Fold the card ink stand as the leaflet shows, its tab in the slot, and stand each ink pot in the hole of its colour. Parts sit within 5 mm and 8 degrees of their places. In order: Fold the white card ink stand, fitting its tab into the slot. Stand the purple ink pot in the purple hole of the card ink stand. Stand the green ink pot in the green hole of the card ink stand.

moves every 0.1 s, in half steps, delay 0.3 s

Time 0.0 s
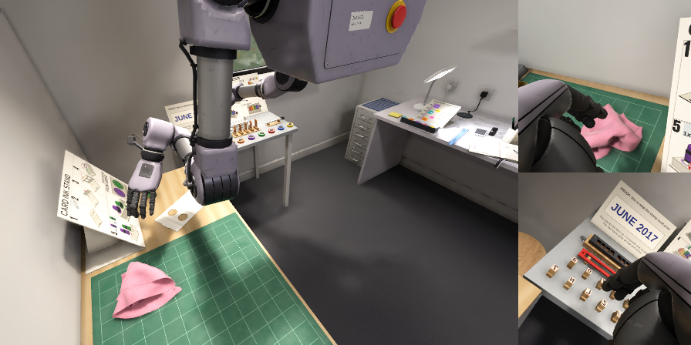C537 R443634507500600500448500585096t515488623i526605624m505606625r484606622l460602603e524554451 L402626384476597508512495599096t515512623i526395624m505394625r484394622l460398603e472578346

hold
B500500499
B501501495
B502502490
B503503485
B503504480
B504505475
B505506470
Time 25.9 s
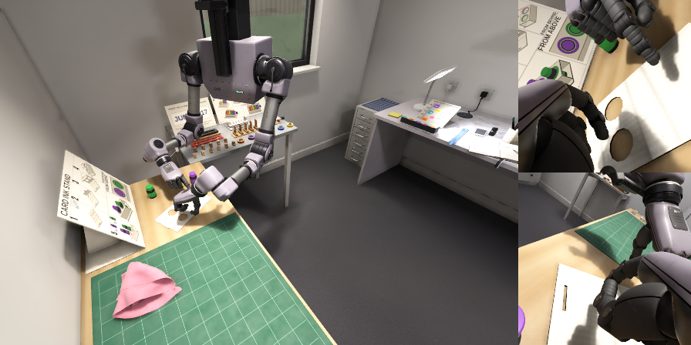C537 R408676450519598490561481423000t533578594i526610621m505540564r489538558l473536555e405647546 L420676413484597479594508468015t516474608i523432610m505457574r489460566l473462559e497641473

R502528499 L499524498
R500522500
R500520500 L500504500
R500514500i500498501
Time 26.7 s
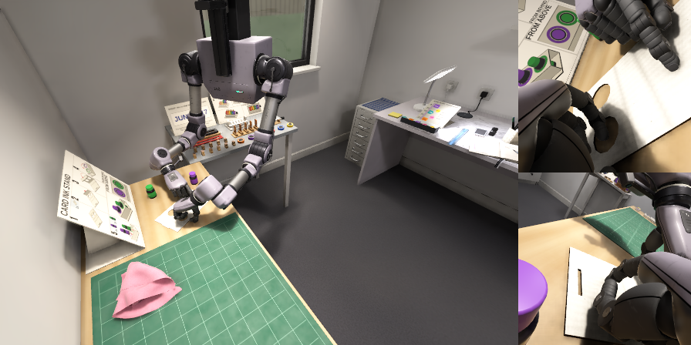C537 R410684449519597488561479424000t533578594i527612620m505540564r489538558l473536555e408647546 L418683411484596479594509468015t516475608i523433610m505457574r489460566l473462559e497640472

hold
L502502500
Ri500495502 Lt500499500i500502500
Lt500495500i500505500
Ri499495502
L500502500i500505500
Ri499494503 Li500505500
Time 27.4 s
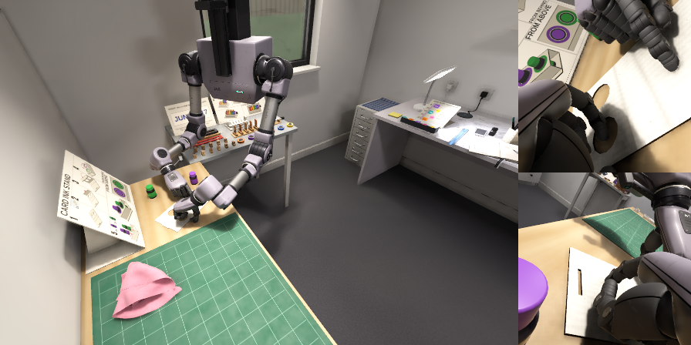C537 R410684449519597488561479424000t533578594i527612621m505540564r489538558l473536555e408647546 L418683411484596479594508468012t516473608i523435610m505457574r489460566l473462559e497640472

Lt500499501i500505500
Lt500503501i500505500
Li500505500
Li500505500
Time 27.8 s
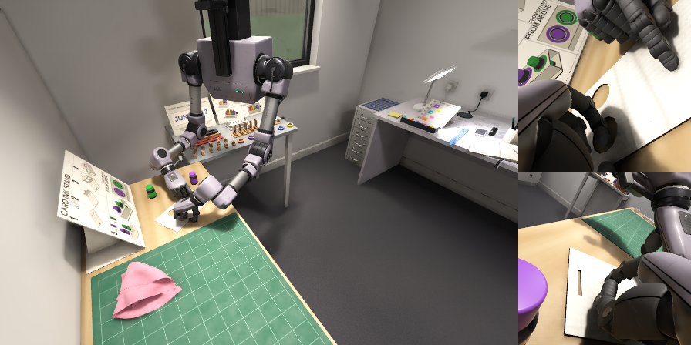C537 R410684449519597488561478424000t533578594i527611621m505540564r489538558l473536555e408647546 L418683411484596479594508468006t516470608i522442610m505457574r489460566l473462559e497640472

Li500505500
L502504499t500497500i500502499
Ri499494502 L504504499t501495499i500503498m500500498r500500498l500500499
Lt501493498i500504497m500500497r500500497l500500498
Li499506497m500500497l500500497
Ri499494501 Lt500493498i499507496m500500497r500500497
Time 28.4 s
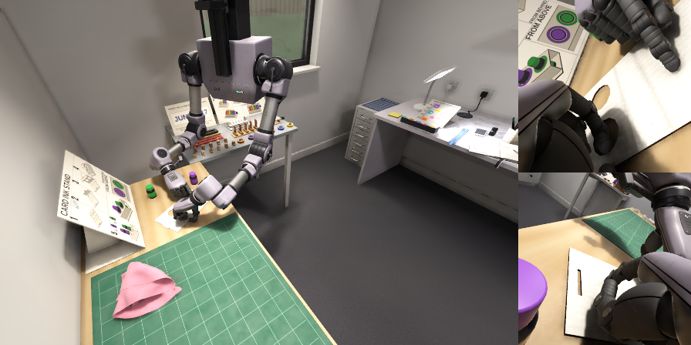C537 R410684449520597488561478424000t533578594i527611621m505540564r489538558l473536555e408647546 L418683411484596479594509468004t516471608i521446610m505457574r489460566l473462559e496640472

Ri500495501 Li499508496m500500497r500499498l500499498
Ri499494502 Lt500492497i499508495r500499498l500499498
R500510502i499493502 L502502500
L503494503496502501500t501490497i499510494m500500498r500500498
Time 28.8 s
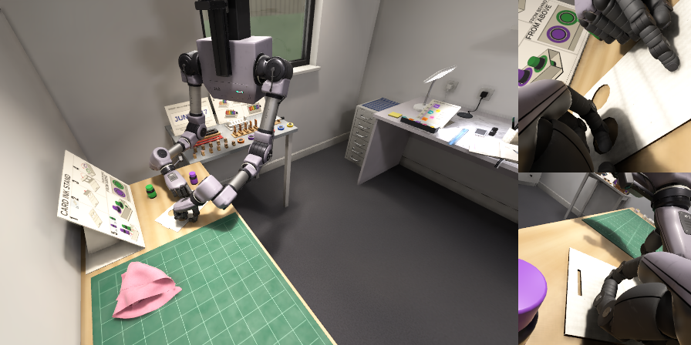C537 R410684449519597488561479424000t533578594i527612620m505540564r489538558l473536555e408647546 L418683411484596479594509468004t516470608i521446610m505456569r489459562l473462556e496640472

Ri499492503 L505486505489502504500
L506478508484502508500t501489496i499511493r500499498l500500499
L508476510479500511500
L509474514476500515500t502488495i499513492m500499498l500499498
Ri499492503 L510472519472500516500
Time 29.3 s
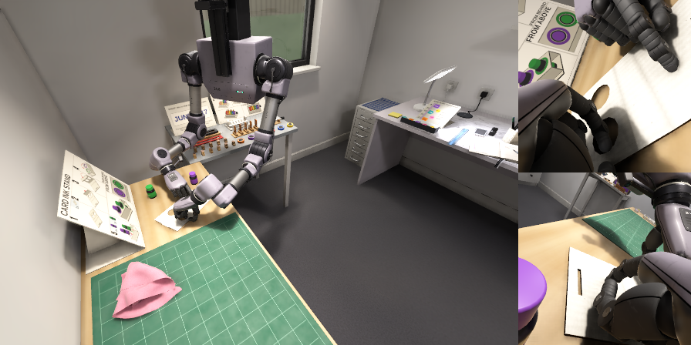C537 R410684449519597488561478424000t533578594i527611620m505540564r489538558l473536555e408647546 L418680412481594472594509467003t515469609i521446611m505456567r488459559l473461555e498642476

L511472523472500516500t502487494i499514490r500500499
Ri499491503 L512474526474500514500
L511480523481500512500t503485493i499515489m500500499r500500498l500500499
L508486518486502509500
